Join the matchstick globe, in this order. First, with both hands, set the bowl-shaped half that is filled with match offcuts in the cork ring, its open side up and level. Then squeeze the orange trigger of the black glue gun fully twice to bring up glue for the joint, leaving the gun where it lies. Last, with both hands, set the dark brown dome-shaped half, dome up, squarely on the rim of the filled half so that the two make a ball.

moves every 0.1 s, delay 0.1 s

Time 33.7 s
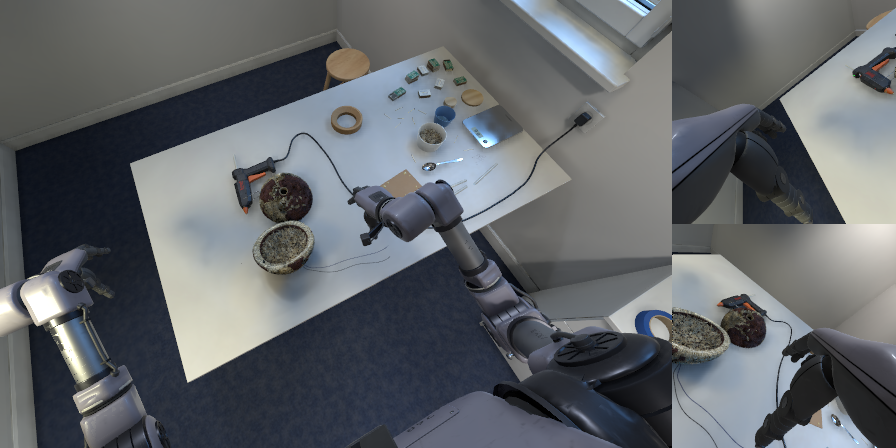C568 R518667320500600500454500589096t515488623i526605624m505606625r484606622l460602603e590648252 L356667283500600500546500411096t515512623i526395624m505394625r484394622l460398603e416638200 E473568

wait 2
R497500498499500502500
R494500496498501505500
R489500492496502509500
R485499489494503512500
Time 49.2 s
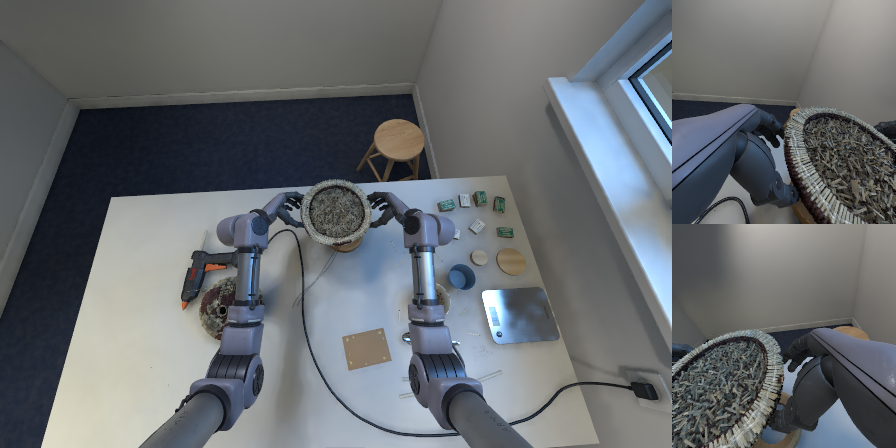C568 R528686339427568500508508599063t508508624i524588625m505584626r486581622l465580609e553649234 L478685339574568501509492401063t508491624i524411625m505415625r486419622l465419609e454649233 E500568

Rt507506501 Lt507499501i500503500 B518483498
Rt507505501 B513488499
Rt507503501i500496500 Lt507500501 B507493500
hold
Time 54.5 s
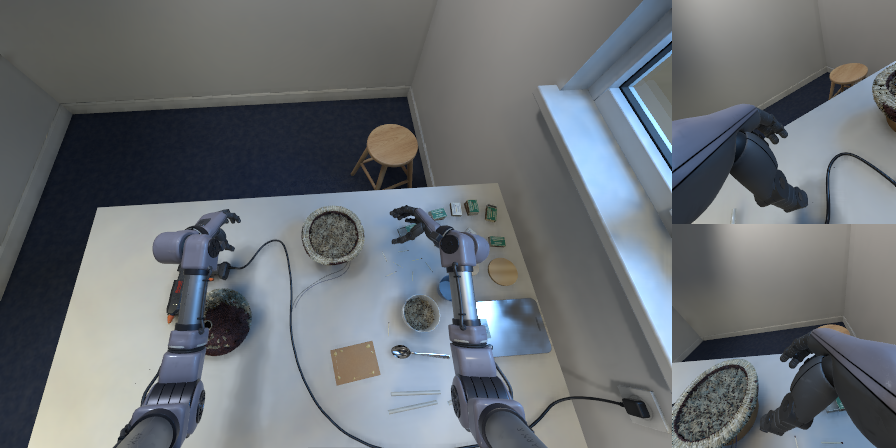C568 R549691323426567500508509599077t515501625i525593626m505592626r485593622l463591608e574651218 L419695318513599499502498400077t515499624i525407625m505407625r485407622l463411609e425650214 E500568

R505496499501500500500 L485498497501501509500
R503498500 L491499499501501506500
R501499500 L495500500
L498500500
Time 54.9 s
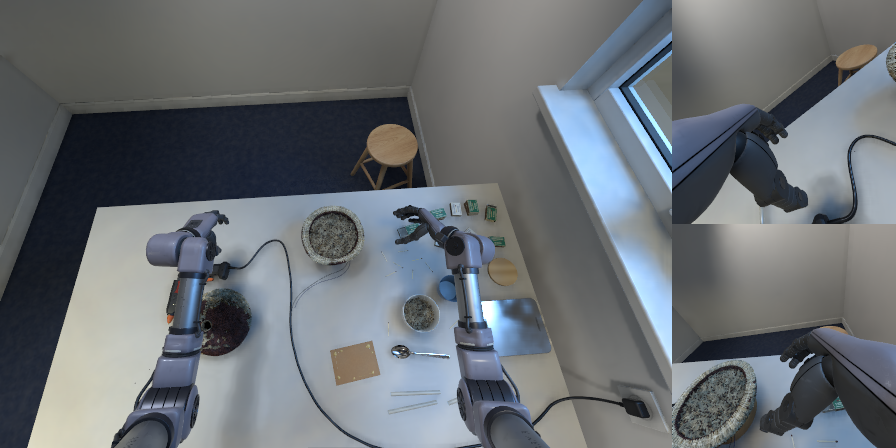C568 R550689323426567500508508599077t515501625i525593626m505592626r485593622l463591608e576651217 L413695317501600500500500400077t515499624i525407625m505407625r485407622l463411609e424650213 E500568

hold
hold
B498502502
B489509509
B478518518
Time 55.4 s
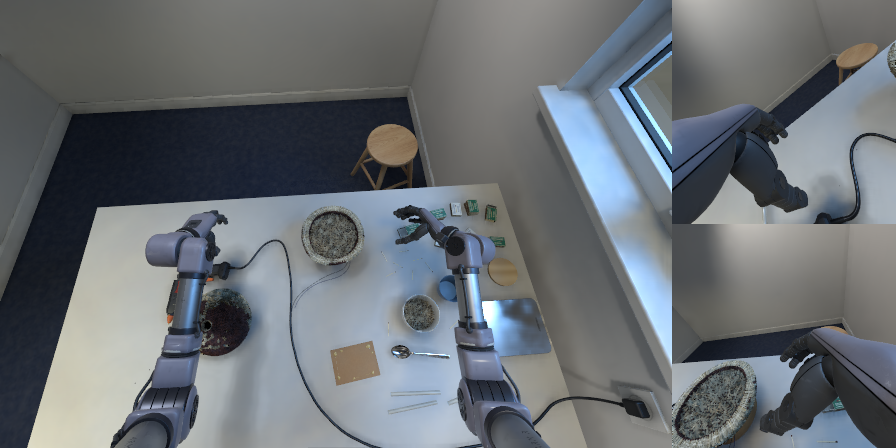C568 R548689323426567500507508599077t515501625i525593626m505592626r485593622l463591608e574651216 L411695315502600500501500400077t515499624i525407625m505407625r485407622l463411609e423650211 E500568

B469524524
B469524524
B478518518
hold
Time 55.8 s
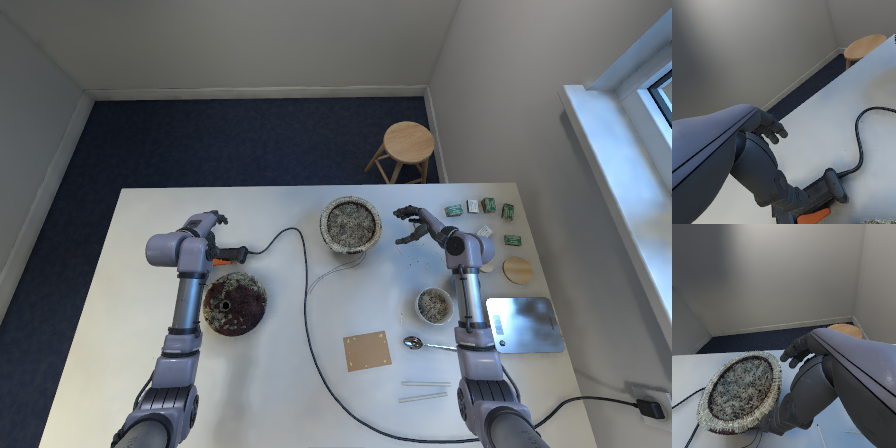C568 R541688320426567499506508599077t515501625i525593626m505593626r485593622l463591608e568650216 L403694312501600500502500400077t515499624i525407625m505407625r485407622l463411609e417649209 E500568

hold
hold
hold
hold
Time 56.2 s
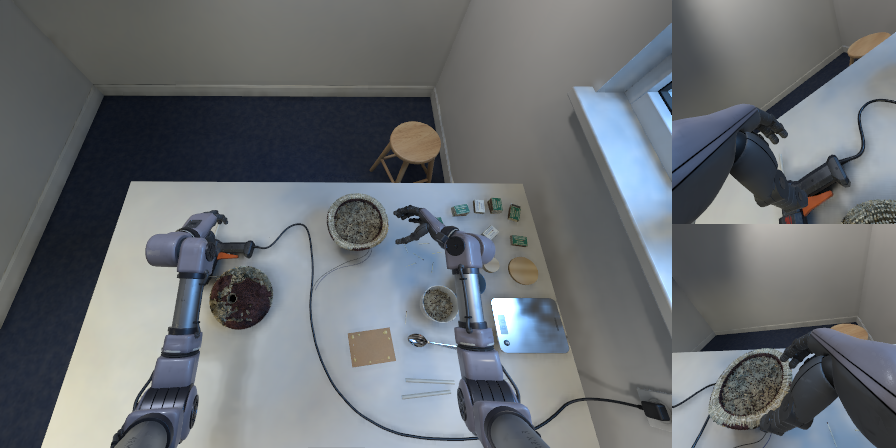C568 R546688324426567501509508599077t515501625i525593626m505593626r485593622l463591608e569650218 L408693320501600500499500400077t515499624i525407625m505407625r485407622l463411609e418649216 E500568

hold
L500506500
L500514499
L500525499
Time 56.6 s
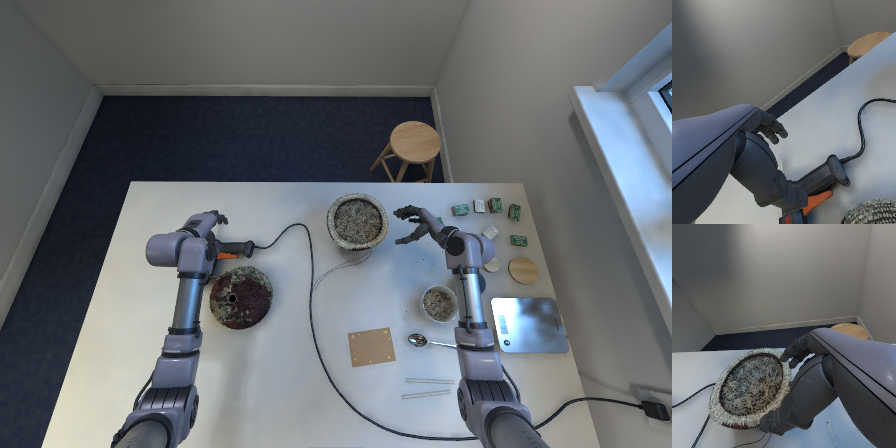C568 R546690324426567501508508599077t515501625i525593626m505593626r485593622l463591608e571652218 L409698319501600500500500400077t515499624i525407625m505407625r485407622l463411609e420651215 E500568

L500532499500499501500
L499537499
L500537499
L499532499
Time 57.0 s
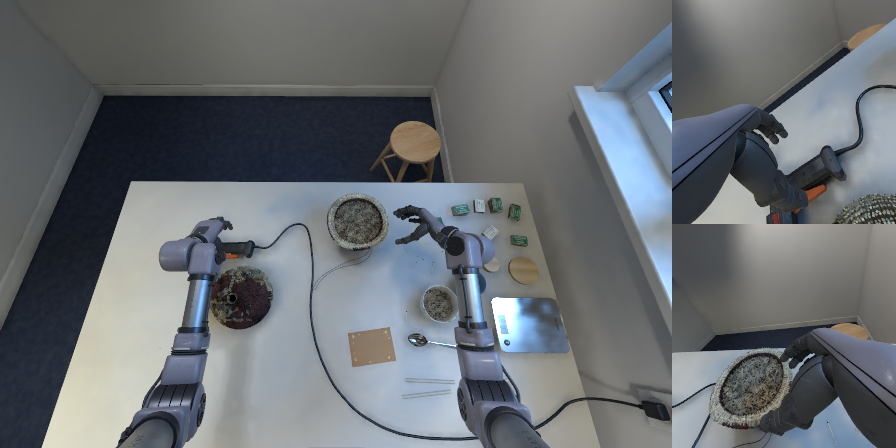C568 R547690324426567501508508599077t515501625i525593626m505593626r485593622l463591608e571652218 L409712319501600500500500400077t515499624i525407625m505407625r485407622l463411609e424651217 E500568

L500526499
L500518499500500501500
L500511500
L500505500
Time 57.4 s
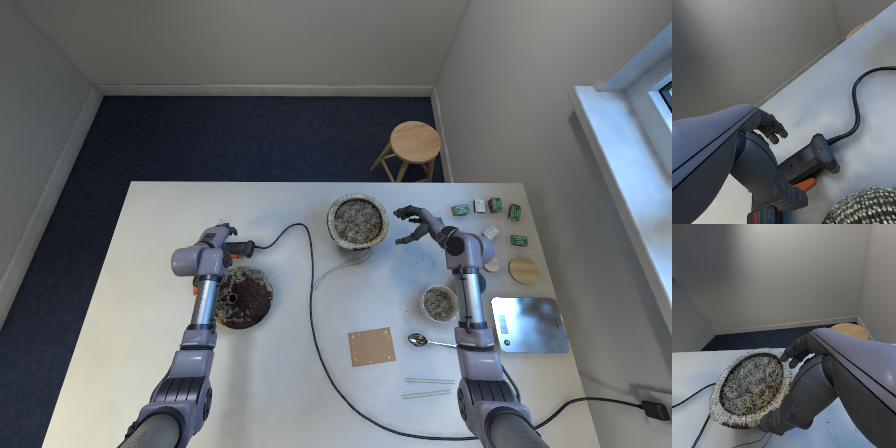C568 R547690324426567501508508599077t515501625i525593626m505593626r485593622l463591608e571652218 L409721319500600500500500400077t515499624i525407625m505407625r485407622l463411609e426651219 E500568

hold
hold
hold
L500508501t500499500i500501500m500501500r500501500l500498499
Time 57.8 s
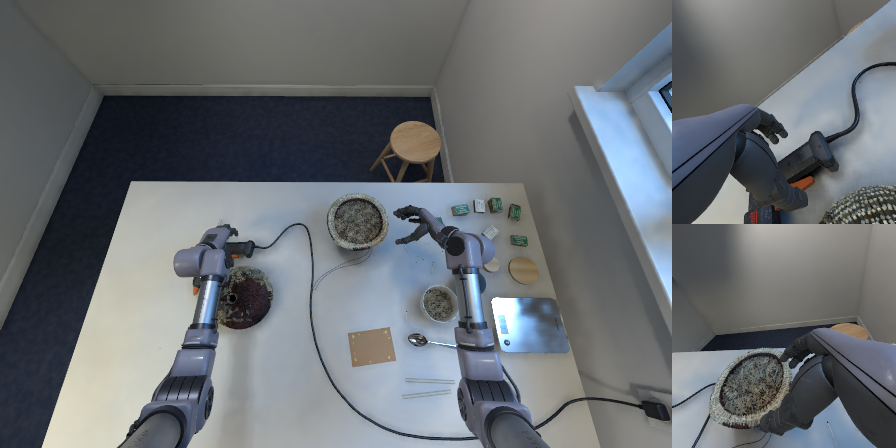C568 R547690324426567501508508599077t515501625i525593626m505593626r485593622l463591608e571652218 L409721319500600500500500400077t515499624i525407625m505407625r485407622l463411609e426651219 E500568

L500516501
L500522501501499500500
L500524500t500497500i500502500m500502500r500501500l500501500
L500521499t500494500i500505500m500505500r500505500l501503500
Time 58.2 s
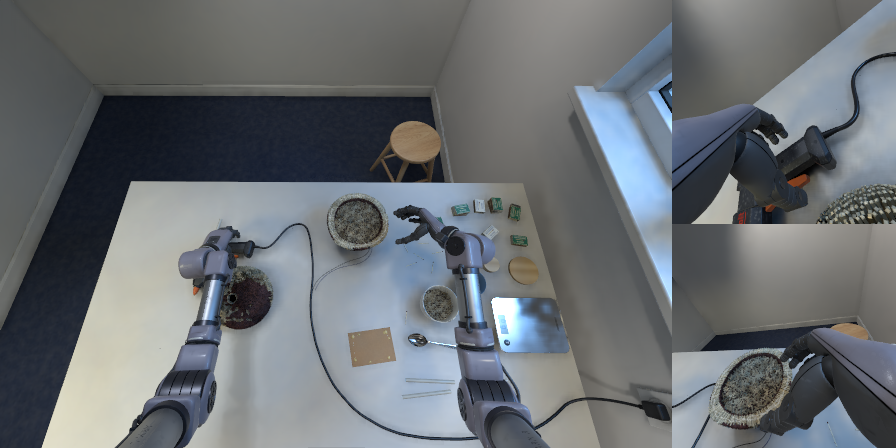C568 R547690324426567501508508599077t515501625i525593626m505593626r485593622l463591608e571652218 L409731319500600500501500400073t515497624i525409625m505409625r485408622l464415610e427651222 E500568

L500513500i499505500m500505500l501503500
L499507501t500494500i499505500m500505500r500505500l500500499
Lt500495500i500505500m500505500r500505500l500498498
L500500502t500495500i500505500m500505500r500505500l498493498
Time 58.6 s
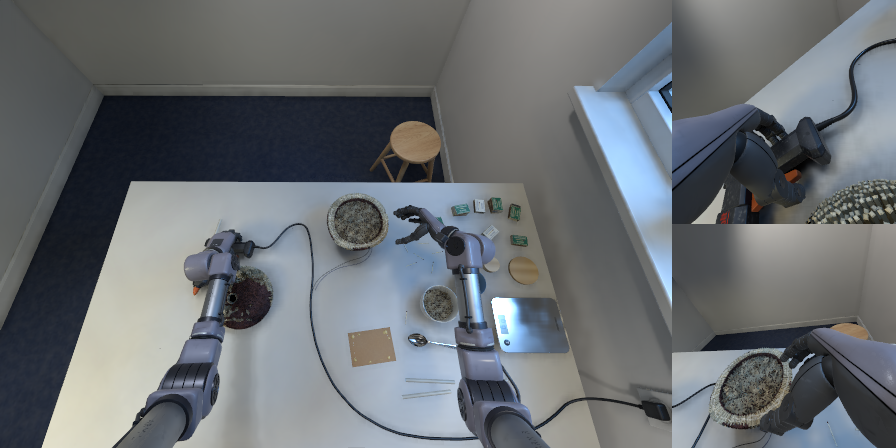C568 R547690324426567501508508599077t515501625i525593626m505593626r485593622l463591608e571652218 L408733319500600501501501400062t515491624i524415625m505414625r486414622l465418611e428651225 E500568

Lt499500500i500505500m500505500r500505500
L500500502t500501500i500505500m500505500r500505500
L500500502t500501500i500505500m500505500r500505500
L500500502i500505500m500505500r500505500
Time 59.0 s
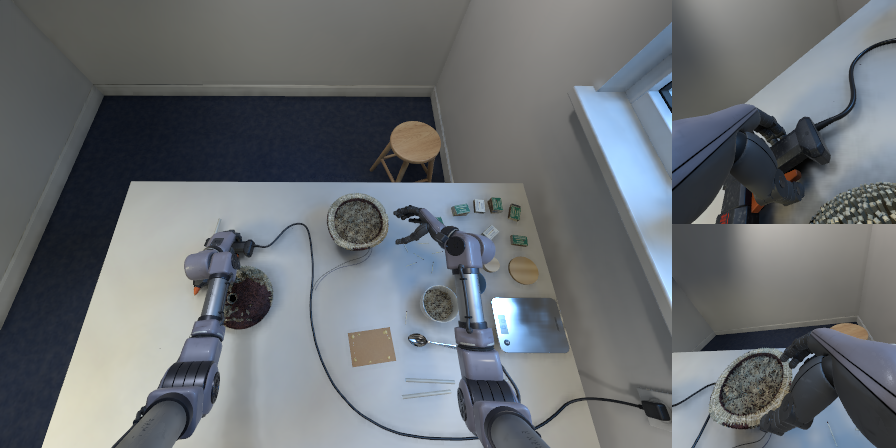C568 R547690324426567501508508599077t515501625i525593626m505593626r485593622l463591608e571652218 L408733320500600501501501400055t515492624i523421625m505421625r486421622l463412609e428651226 E500568

L500500502i500505500m500505500r500505500
L500500503i500499500m500505500r500505500
L500500503t501484499i500506499m500502499r500505500l500501500
L500500503t502467495i499513497m500505498l500502501
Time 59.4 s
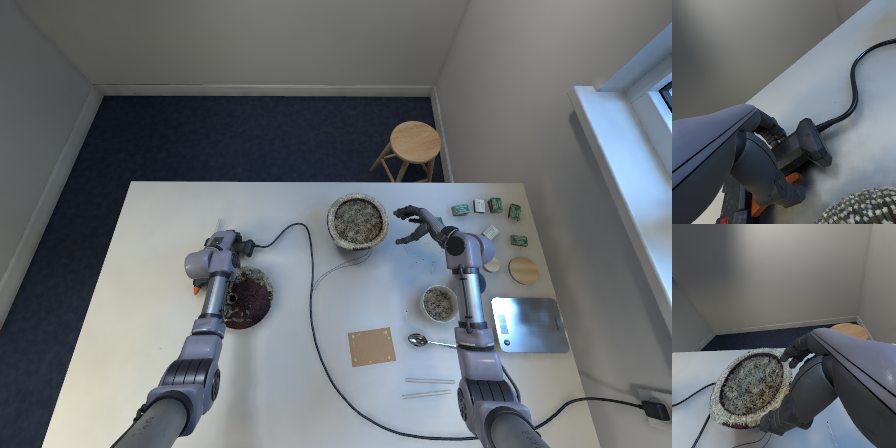C568 R547690324426567501508508599077t515501625i525593626m505593626r485593622l463591608e571652218 L408733321500600501501501400054t515493624i523423625m505424625r487425622l463412609e428650227 E500568

L500500503t503456489i498520495m500508497r500505499l500503501
Lt502460490m500510498r500507498
L500499502t503460489i498523495m500513497l500501500
hold
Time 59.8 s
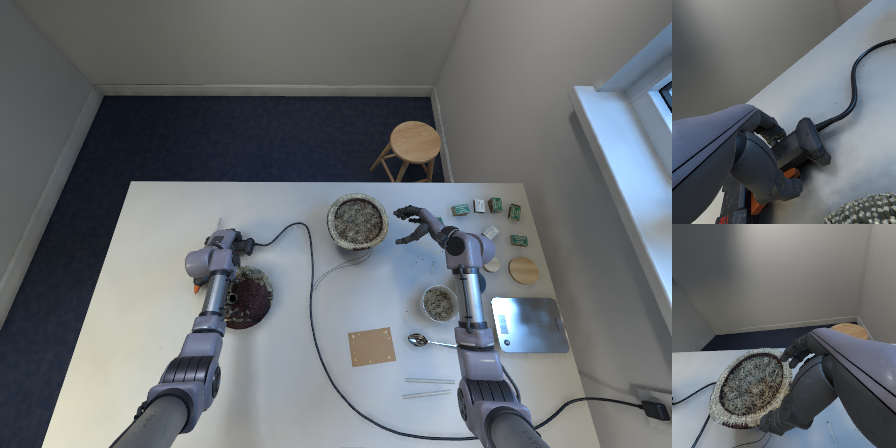C568 R547690324426567501508508599077t515501625i525593626m505593626r485593622l463591608e571652218 L408733322500600501501501400043t515484624i523426625m505425625r487426621l464415610e428650228 E500568

L500499502
Lr500506499
Lt503469491i499518495m500509497r500506499
Lt502478495i499513497m500506498r500505499
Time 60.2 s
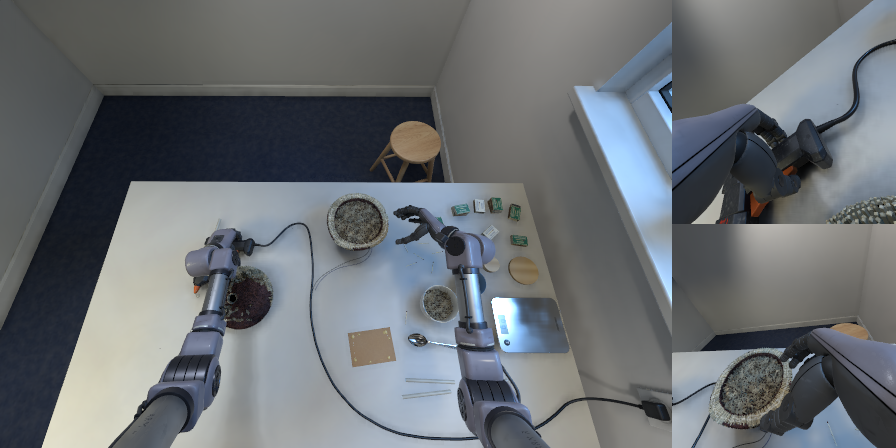C568 R547690324426567501508508599077t515501625i525593626m505593626r485593622l463591608e571652218 L409733322500600501501501400038t514481624i523428625m505428624r487428621l464414610e428650228 E500568

Lr500505499
Lt503479496
Lt503474494i499518496m500511498
hold
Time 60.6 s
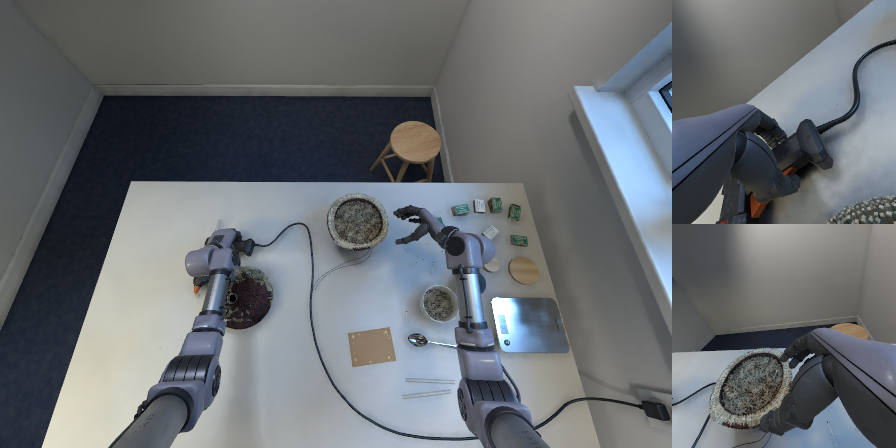C568 R547690324426567501508508599077t515501625i525593626m505593626r485593622l463591608e571652218 L409733322500600501501501400037t514481624i523429625m505429625r487429621l464414610e428650228 E500568

hold
hold
Lt504472493i499515496m500508498
hold
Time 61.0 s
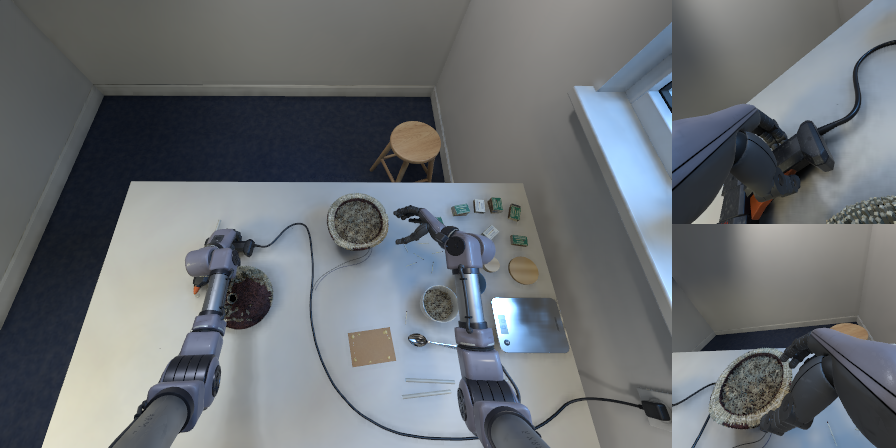C568 R547690324426567501508508599077t515501625i525593626m505593626r485593622l463591608e571652218 L408733322500600501501501400035t514481624i522431625m505430625r487430621l464414610e428650228 E500568

hold
hold
hold
hold
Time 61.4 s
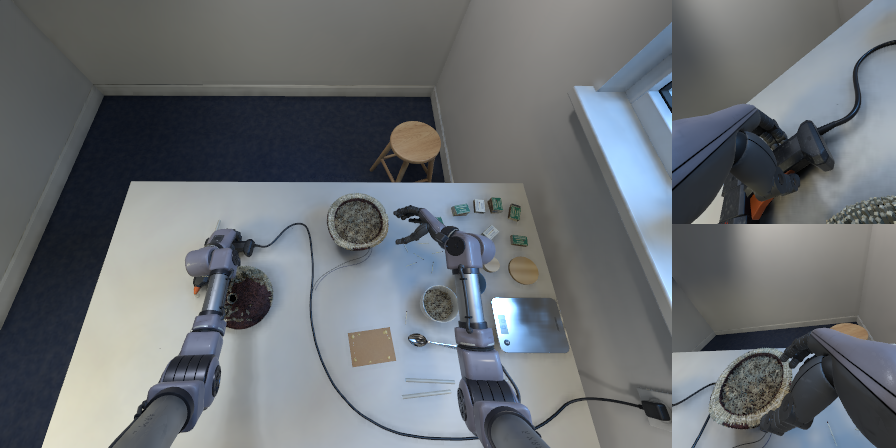C568 R547690324426567501508508599077t515501625i525593626m505593626r485593622l463591608e571652218 L408733322500600501501501400034t514480624i522431625m505430625r487430621l464414610e428650228 E500568

hold
hold
hold
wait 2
L499500499499501500500t502487498i499508499m500504499r500502500
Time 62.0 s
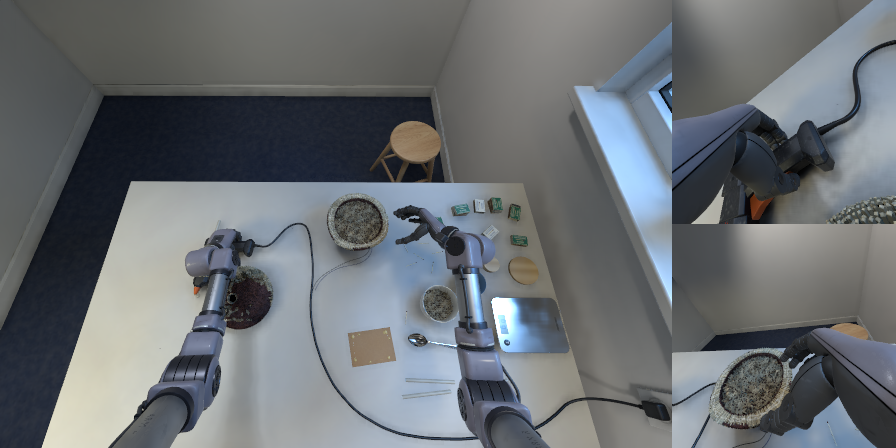C568 R547690324426567501508508599077t515501625i525593626m505593626r485593622l463591608e571652218 L408733322500600501501501400034t515479624i522431625m505430625r487431621l464414610e428650228 E500568

L499500498t500501500i500501500m500501500r500500501
L499499497i500499500m500499500r500499500l500499500
L500500496
L500500496t499494499i500501499m500500499r500500499l500499500
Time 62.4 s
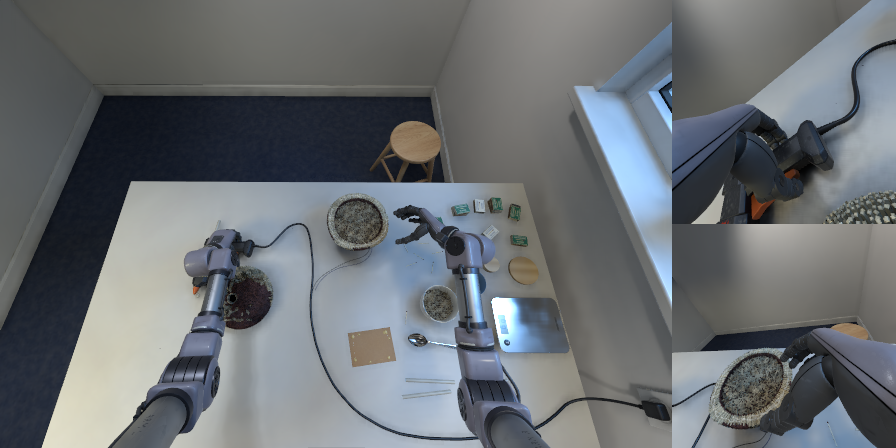C568 R547690324426567501508508599077t515501625i525593626m505593626r485593622l463591608e571652218 L408733321500600500500500400047t515489625i523427626m505427626r487427621l464413610e428650227 E500568

L500500497t500493499i500501499m500501499r500500499l500499500
L500500497t500496499i500497499m500497499r500497499l499496499
L500500497t500498500i501493500m500492500r499492500l498493497
Lt500501500i501489500m500488499r499489500l498492497
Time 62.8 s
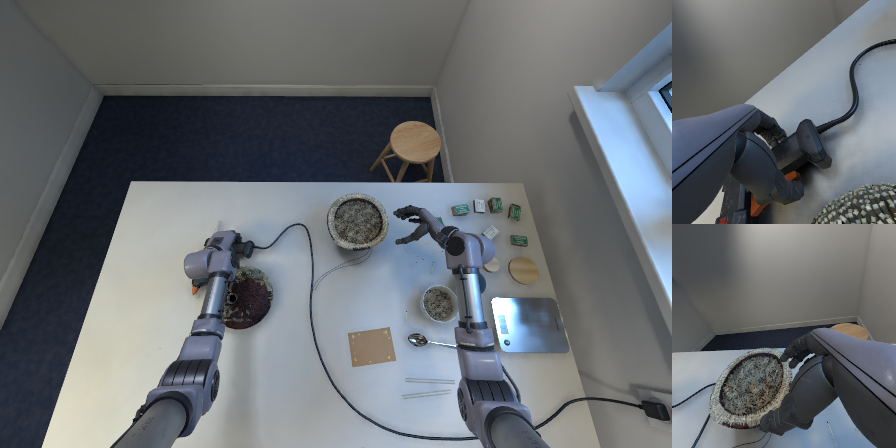C568 R547690324426567501508508599077t515501625i525593626m505593626r485593622l463591608e571652218 L408733320500600500500500400055t515490624i523421625m505420625r486421621l463410609e428651226 E500568

L500500499t500493500i500501500m500501499r500498501l500502501
Lt501480498i499512499m500509499l502507501
L500500501t502467493i498521497m500515498r500504500l503512502
Lt504459488i498524495m500514497r500505499l502511500
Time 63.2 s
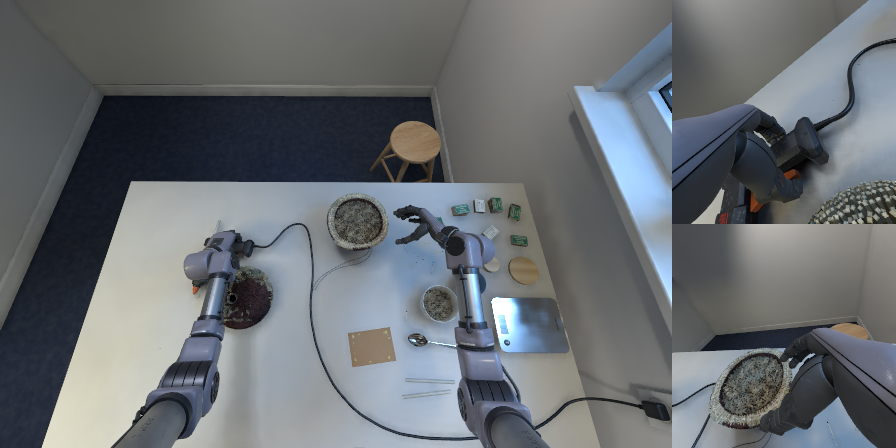C568 R547690324426567501508508599077t515501625i525593626m505593626r485593622l463591608e571652218 L408733320500600500500500400049t514486624i523422625m505421625r486420622l465418610e428651226 E500568

L500500502m500513497r500505499l502510500
L500499503i498523495m500514497r500505500l502509500
L500499504m500514497r500505500l500502500
L500499504r500505500l500501500
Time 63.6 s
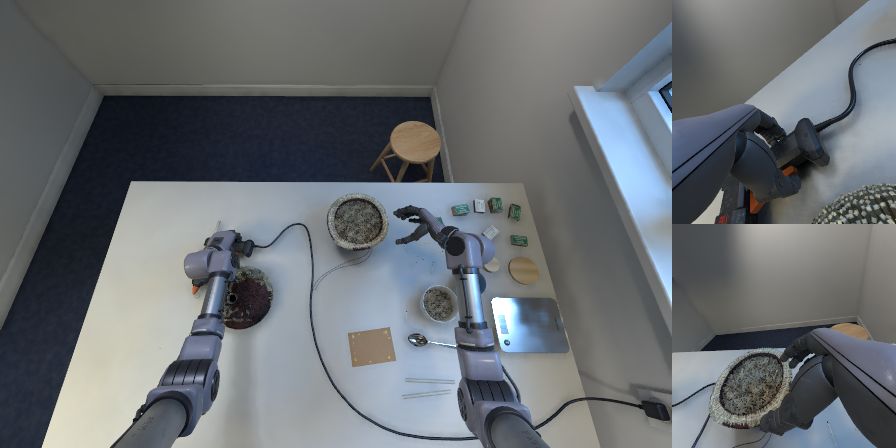C568 R547690324426567501508508599077t515501625i525593626m505593626r485593622l463591608e571652218 L408733321500600500500500400041t515480624i523425625m505425625r487424621l466425610e428650227 E500568

L500499503r500505499l499501500
L500500503t503470491i499518496m500510498
L499500503t503479495i499514497m500508498
Lt503480495r500503500
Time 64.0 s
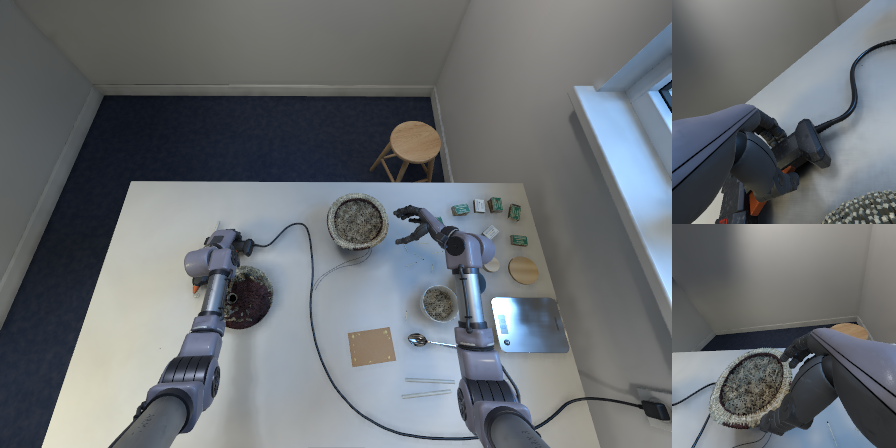C568 R547690324426567501508508599077t515501625i525593626m505593626r485593622l463591608e571652218 L408733322500600500500500400037t514478623i523427625m505426625r487426621l466426610e428650228 E500568

L500499501
Lt503475493i499518496m500512498
L500499501
hold
Lt503473493i499515497m500510498r500503500
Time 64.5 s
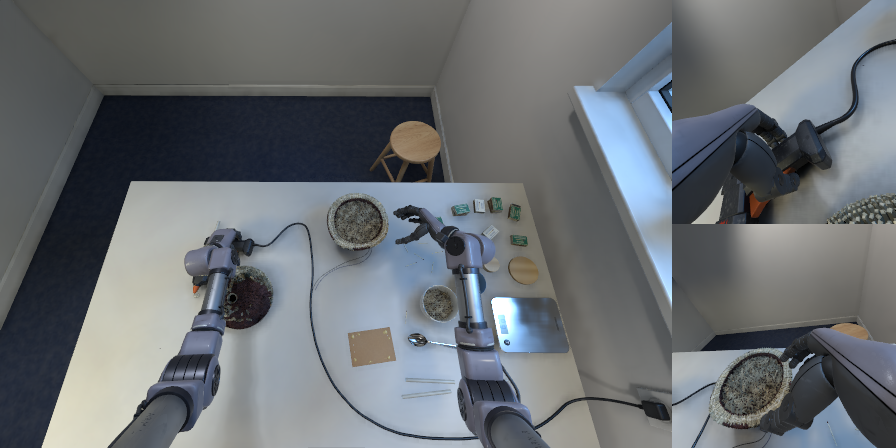C568 R547690324426567501508508599077t515501625i525593626m505593626r485593622l463591608e571652218 L408733322500600500500500400035t514479624i523429625m505429625r487428621l466426610e428650229 E500568

hold
L500500500
hold
hold
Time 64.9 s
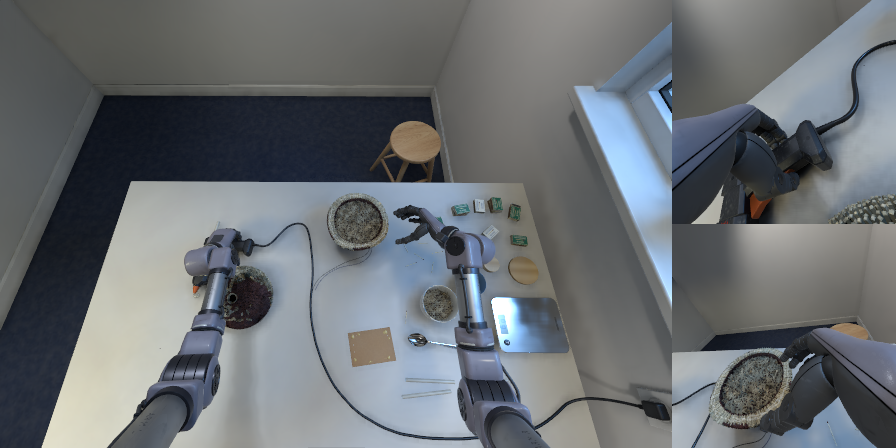C568 R547690324426567501508508599077t515501625i525593626m505593626r485593622l463591608e571652218 L408733322500600500500500400034t514478624i523429625m505429625r487429622l466426610e428650229 E500568

hold
Li499515496m500509497r500503499
hold
hold
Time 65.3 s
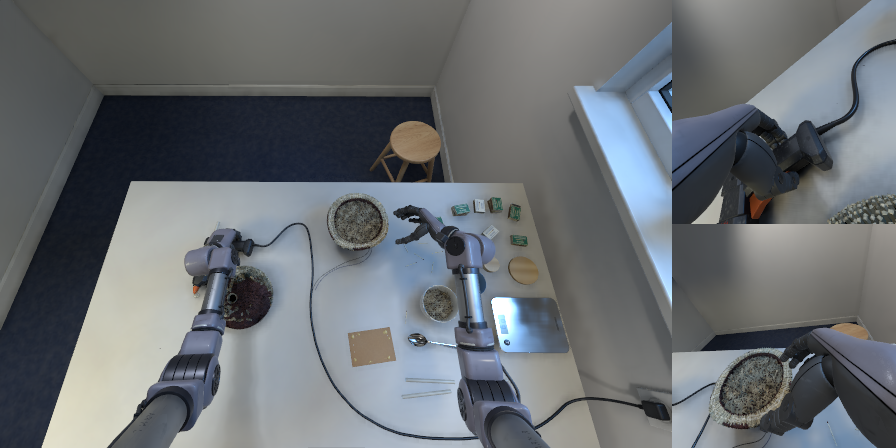C568 R547690324426567501508508599077t515501625i525593626m505593626r485593622l463591608e571652218 L408733322500600500500500400033t514477624i523430625m505429625r487430621l466426610e428650229 E500568

hold
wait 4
R499499501498501502500 L500499499t502487498i500507499m500505499r500501500
R497497502495503503500 L500499498t499500500i500501500m500501500r500500501
R495495503492505505500 L499500497t500501500i500499500m500499500r500499500l500499500
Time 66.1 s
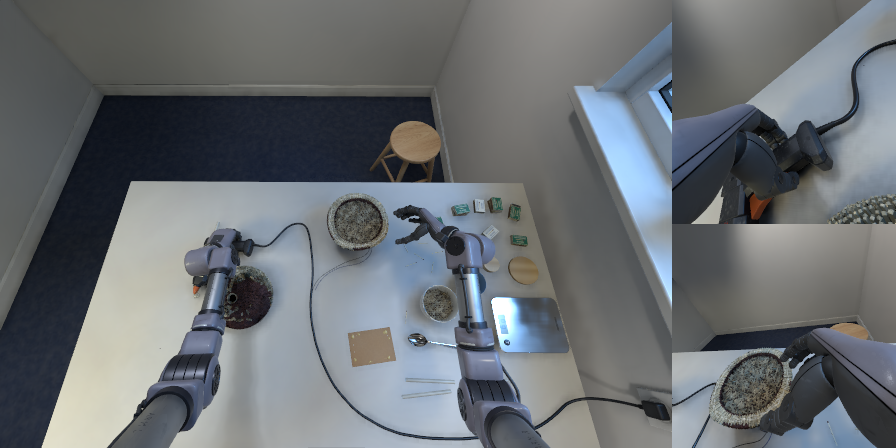C568 R546689325424565500510512599077t515501625i525593626m505593626r485593622l463591608e571652219 L409733322500600500500500400036t515480624i523429626m505429626r487429622l466426610e428650228 E500568

R493494504490506507500 L499500496
R492493504488507509500 L500500496t500494499i500500499m500500499r500500499l500498500
R492493504486508510500 L500500496t500493499r500500499l500498500
R492493505486508510500 L500500497t500496499i500498499m500498499r500497499l499495500
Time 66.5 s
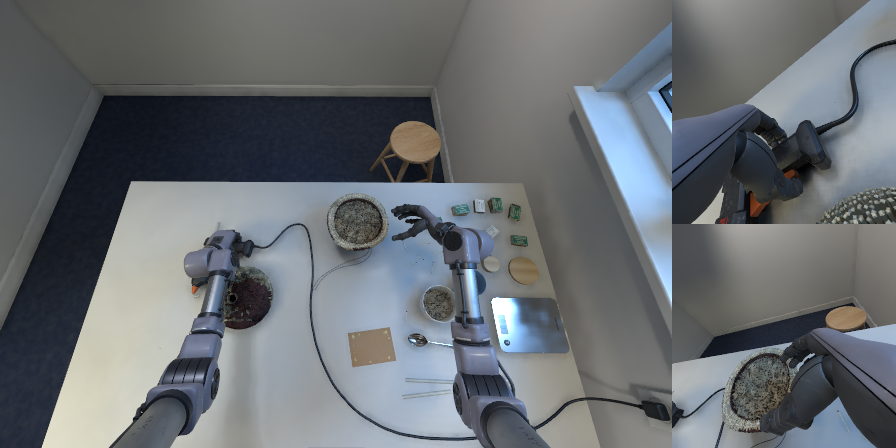C568 R543687326418557498516527595077t515501625i525593626m505593626r485593622l463591608e568652222 L408733321500600500500500400047t515487625i523425625m505425626r487425622l466424610e428650226 E500568

R491492505486508510500 L500498498t500499499i501494500m500494499r499493500l498492500
R491493504486508510500 L500492499t500502500i501490500m500491499r499489500l498489500
R491493504486508510500 L500483499t500504500i501488500m500488499r499487500
R491492505486508510500 L500472500t501509501i501487500m500488500r499488500l499494499
